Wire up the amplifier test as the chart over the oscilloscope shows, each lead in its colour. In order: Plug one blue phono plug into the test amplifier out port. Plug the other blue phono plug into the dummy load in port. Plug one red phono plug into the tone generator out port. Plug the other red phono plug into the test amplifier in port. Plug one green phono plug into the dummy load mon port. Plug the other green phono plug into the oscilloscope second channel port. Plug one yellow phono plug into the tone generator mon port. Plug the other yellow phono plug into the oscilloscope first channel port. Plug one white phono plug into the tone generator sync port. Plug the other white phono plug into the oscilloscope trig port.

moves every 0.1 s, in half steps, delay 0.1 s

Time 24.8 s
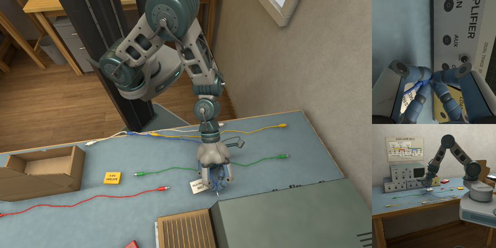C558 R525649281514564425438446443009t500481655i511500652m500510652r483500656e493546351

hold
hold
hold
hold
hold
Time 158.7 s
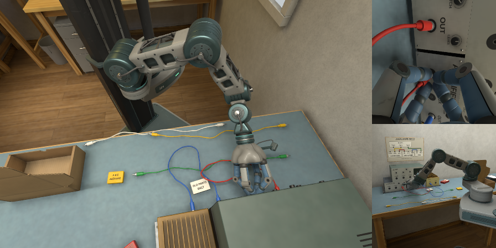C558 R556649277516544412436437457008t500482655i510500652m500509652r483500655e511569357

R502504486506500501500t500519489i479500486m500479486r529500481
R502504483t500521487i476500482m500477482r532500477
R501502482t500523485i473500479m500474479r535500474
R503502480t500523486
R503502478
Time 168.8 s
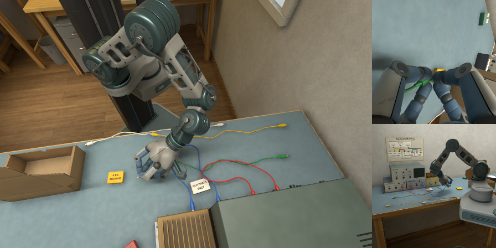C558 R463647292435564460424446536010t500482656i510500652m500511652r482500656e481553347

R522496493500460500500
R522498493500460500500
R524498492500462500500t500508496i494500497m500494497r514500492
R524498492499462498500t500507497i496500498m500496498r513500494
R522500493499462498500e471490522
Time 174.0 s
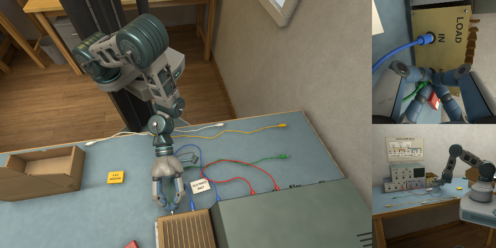C558 R488649266514540410434436461008t500483655i507500651m500509651r484500655e473561346

R505498486
R502498483500500500500
R504500479
R505498476
R505498471
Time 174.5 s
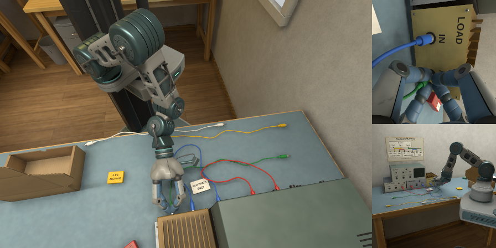C558 R488649264514544411435437458008t500483654i507500651m500509651r484500655e472558344

R507498467
R505498471
R504498469
hold
hold
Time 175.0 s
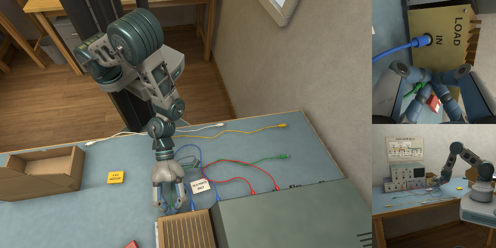C558 R489649263514545412435437458006t500484654i508500651m500509651r485500654e471557343

R502502486
R500502497i476500481m500475481r532500476
R499502498t500514492i485500489m500484489r524500484
Rt500501500i503500501m500501500r505500497
Rt500491504i517500507m500515506r491500503
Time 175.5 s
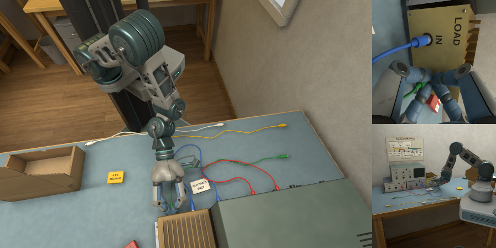C558 R489649263514543411435437459007t500484654i508500651m500510651r485500654e472558344

R499502496t500490504i517500507m500516506r488500504
Rt500490503i516500506m500516506r488500504
Rt500493502i517500506m500517506r490500503
Rt500499500i518500506m500518506r497500500
R502498493i520500507m500519507r501500500
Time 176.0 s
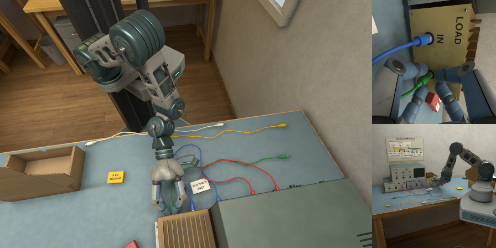C558 R488649264514543411435436459025t500471658i515500653m500516653r472500658e472558344

R502492496t500502499i522500507m500521507r502500499
R501484502i522500507m500521508
R498472511t500501500i521500507m500520507
R500464520i518500505m500518505r501500500
R503458530m500513503
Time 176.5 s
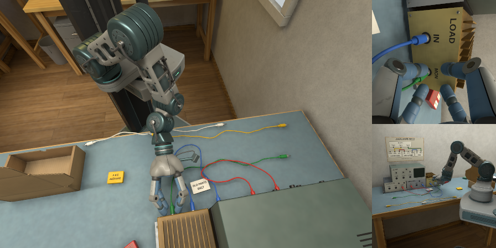C558 R488645267515543411435436459040t500473657i532500659m500532660r473500657e471556346

R510456543500498500500t500504500i496500500m500495500r504500500
R521456547500494500500i488500498m500487498
R532460546501490502500i486500497m500485497
R544466542503484500500i492500497m500491497
R552472536504478502500i493500498m500493498
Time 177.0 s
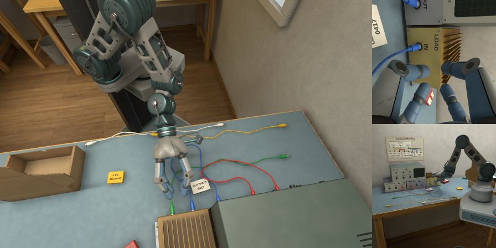C558 R494634277519544412437437455031t500477658i528500659m500527659r477500657e467546356

R560480532504470502500m500496499
R565486529506466501500
R571492527507464502500
R573494523505462504500
R576498520505462504500
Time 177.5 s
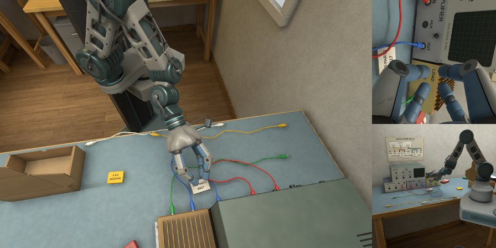C558 R511630286542548423454438437026t500477658i523500657m500523658r477500657e462538359

R576498520507462502500
R577498519507462502500
R576498517505462504500
R578500516504460505500
R579500518504460505500
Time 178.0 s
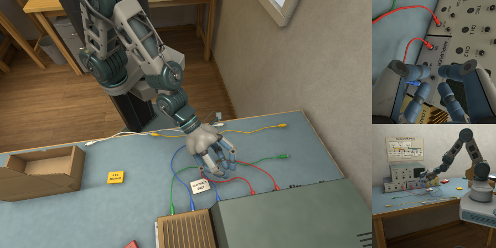C558 R531630291563553443480440423026t500477658i523500657m500522658r477500657e459536353

R576502517505460504500
R576506517506462505500
R576508517504462505500
R577512519502460506500
R576516517502460506500
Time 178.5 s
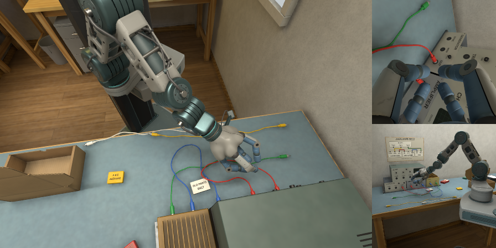C558 R552631296576557468510442419026t500477658i523500657m500522658r477500657e463540345

R575518516502462506500
R575520516502464506500
R573520517502464506500
R569522515501466504500e549550462
R567524515501468504500e550550467
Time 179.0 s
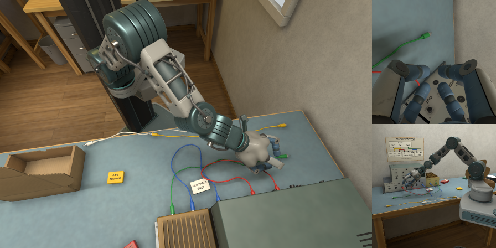C558 R572636301578562496540445427026t500477658i523500657m500522658r477500657e475549334

R561524514501476504500e549548475
R558524513500482503500
R547522512500488500500
R537518509500494500500
R528514507
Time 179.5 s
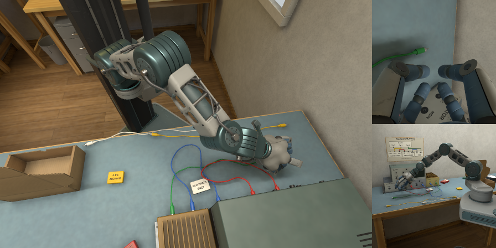C558 R586643305576564510554446435026t500478658i523500657m500522658r477500657e487561328

R519508505
R510504503
hold
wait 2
R500500500
R502502503
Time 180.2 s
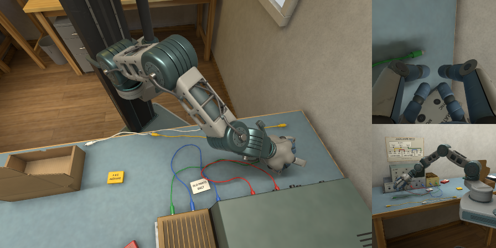C558 R590644306576564510554446435026t500478658i523500657m500522658r477500657e491563328

R506506508
R511510514
R515514519
R517518522
R517520522
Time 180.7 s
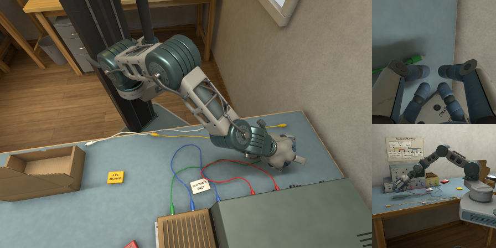C558 R592646309576564510554446436026t500478658i523500657m500522658r477500657e493564329

R515522519
R512522516500498500500
R510524513
R507528510
R505528506
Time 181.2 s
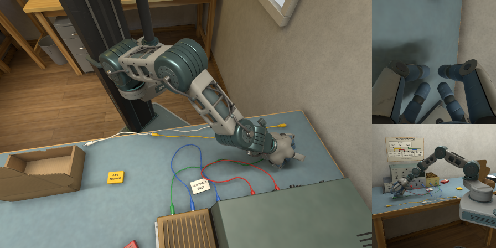C558 R596653313576564511555446436026t500478658i523500657m500522658r477500657e497566330

R504528502
R500524500
R500516500
R500508500
hold
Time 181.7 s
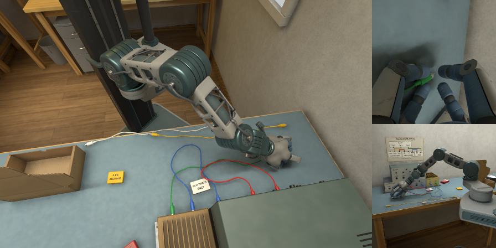C558 R596658314576564511555446436025t500478657i523500657m500522658r478500657e499570330

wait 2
Rt500503499i495500498m500494498r504500498
Rt500510495i484500492m500483491r516500492
Rt500517491i474500486m500473485r526500486
Ri479500488m500479487r523500487
Rt500510495i493500496m500493496r515500492
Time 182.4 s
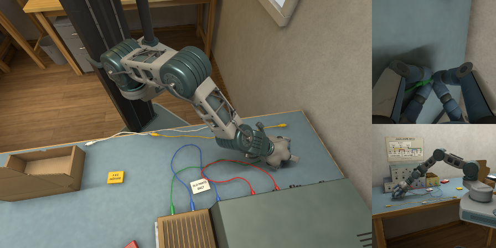C558 R596659314576564511555446436008t500482655i510500651m500509651r483500655e499571330

Rt500508497i495500498m500495498r513500494
Rt500508496i495500497m500495497r514500493
Rt500509496i494500497m500494497
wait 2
R500494500
R500484500
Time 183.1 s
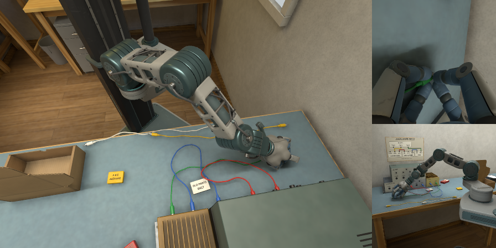C558 R597659314576564511555446436009t500482656i511500652m500509652r482500656e499571330

R500470500t500508496i495500497m500495497r513500493
R498460501500502500500
R498448501500510500500
R496442501500518500500
R496442501500528500500t500509496i493500496m500493496r515500492
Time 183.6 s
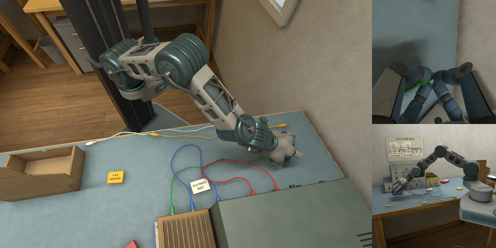C558 R596650314576564508553446434009t500482656i511500652m500509652r482500656e497564332

R492448499500534500500t500508496i495500497m500495497r513500493e481446547
R490450500500536500500t500509496i493500496m500493496r515500492e479450551
R486452498498538501500t500512494i489500494m500490494r519500490e483452553
R481454495498538501500t500514492i486500491m500486491r522500487e483454551
R478456494501538502500t500516491i483500489m500484489r525500484e482460546
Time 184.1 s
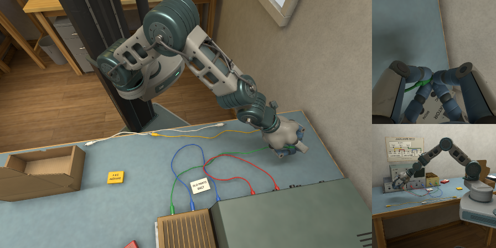C558 R593635313575564483529446421008t500482656i510500652m500509652r482500655e492551344

R474460492501538502500t500518490i481500487m500481487r528499482
R470464490500540500500t500520488i478500483m500478483r531499478
R464470490498540501500i477500483r532499478
R459476486498540501500
R458484484498538501500t500520488
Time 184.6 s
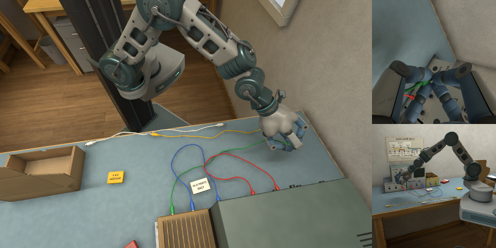C558 R585626309565564459500446416006t500483655i510500651m500508651r483500655e488542355

R458490484500538500500m500478483
R456494486500540500500
R454498482500540503500r532499477
R457500483500538503500r532499477
R457502480500538500500
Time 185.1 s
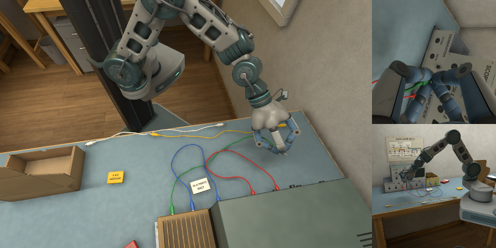C558 R574623305549564441474446420006t500483655i510500651m500508651r483500655e488539361

R457502480500538500500
R460502478498538501500
R465502477498536501500
R468504474500534500500
R469502469500528500500t500518489i480500485m500480485r529499480
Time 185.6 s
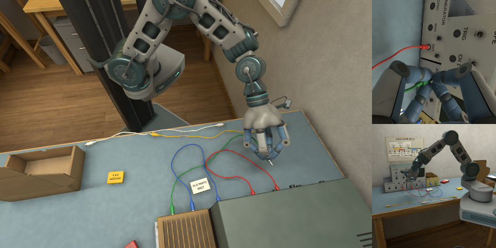C558 R562624299525564428448446434006t500483655i510500651m500508651r483500655e493540363

R472504463500524503500t500513494i487500492m500488492r522499487
R474506457500516503500t500508497i495500497m500495497r514499493
R483506455500508500500t500507497m500496498r513499493
R490506454i495500497r513499493
R500506460r513499493
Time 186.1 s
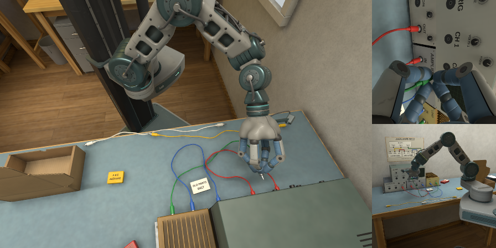C558 R555625288513564425438446443008t500482656i511500652m500509652r483500656e497543360

R503506470i495500497m500495497r513499493
R503502480r513499493
R500500490m500496497r513499493
Rr513499493
Rr513498494
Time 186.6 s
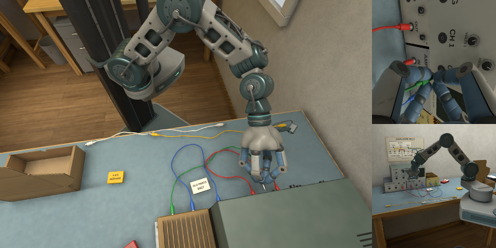C558 R555626282513564425438446443009t500482656i511500652m500509652r482500656e498544357

Rr513498494
Rr513498493
R500500500r513498493
R500500497r513498493
R501500492r513498493
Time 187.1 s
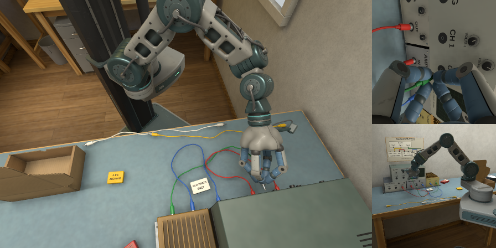C558 R555626282513564425438446443009t500482656i511500652m500509652r482500656e498544357

R503500488r513498493
R503500488r513498493
R503500490r513498493
R501500492r513498493
R501500492r513498493
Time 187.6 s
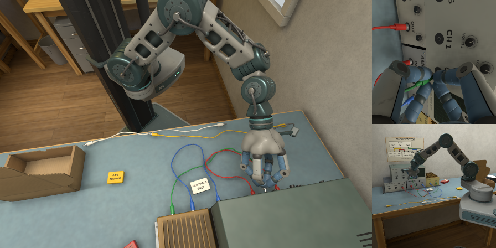C558 R556626280513564425438446443009t500482656i511500652m500509652r482500656e498545355

R501500494r513498493
R501500494r513498493
Rr513498493
Rr513498493
Rr513498493
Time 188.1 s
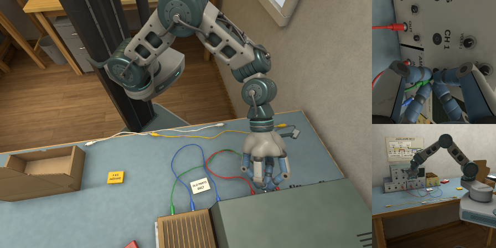C558 R556626278513564425438446443009t500482656i511500652m500509652r482500656e498545355

Rr513498493
Rr513498493
Rr513498493
R500500497r513498493
R501500494497500500500r513498493
R501500494486500498500r513498493
R502500499474500495500r513498493
R500500503465500494500t500509496i493500497m500493497r515498492e526536521
R500500503468500494500t500512494i488500493m500488493r521498488
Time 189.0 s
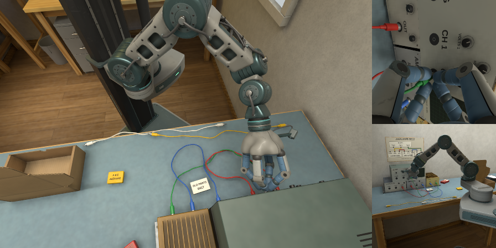C558 R556626278515554417437441450009t500482656i511500652m500509652r482500656e501547356

R499498498485500497500t500509495i493500496m500493496r516498491
R501498494504500499500i493500496
R501500492511500502500t500512494i489500494m500490494r519500489
R502500489t500515492i485500491m500486491r523500486
R505502486503500500500t500518490i481500487m500482487r527500482
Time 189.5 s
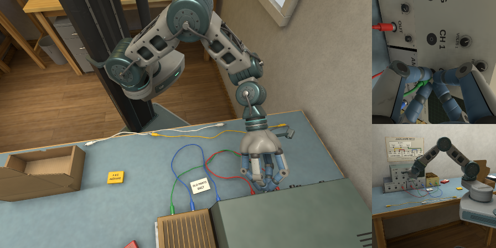C558 R556626277515550415436439453008t500482655i511500652m500509652r483500655e502550357

R502502483t500520488i478500484m500479484r530500479
R501500482t500522486i475500481m500476481r533500476
R503500480t500523486i474500480m500475481r534500475
R505500476
R505500471m500476481
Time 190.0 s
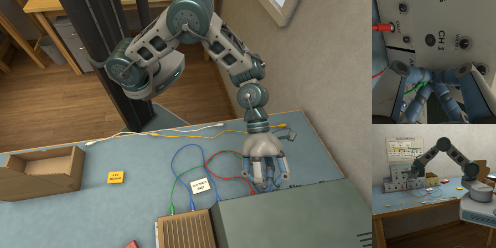C558 R557626275515551415437439452005t500483654i510500652m500507651r484500654e502550356

R504500469
R505502471
hold
R503502470
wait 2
R501502484
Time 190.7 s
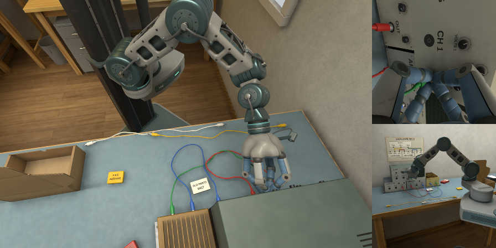C558 R557625275515552416437439451004t500485654i509500651m500507651r484500654e502550355

R499502496i475500481r533500476
R499502498t500514492i483500489m500485489r525500484
Rt500501500i501500500m500503501r506500497
R499502496t500491503i514500506m500517506r492500503
Rt500489504i516500506m500517506r489500504
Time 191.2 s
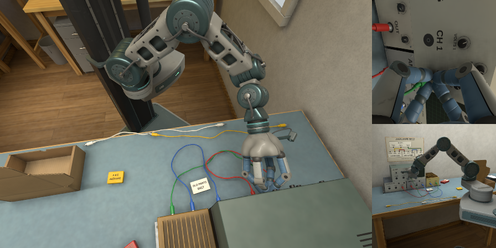C558 R557625275515550415436439453005t500484654i510500652m500508651r484500654e502550356

R502504496t500489504i516500506m500515506r488500504
Ri517500506m500516506r489500503
R498502491t500499500i517500506m500517506r495500501
R497500490t500502499i518500506m500518506r500500499
R497494492i518500506m500518506r503500499
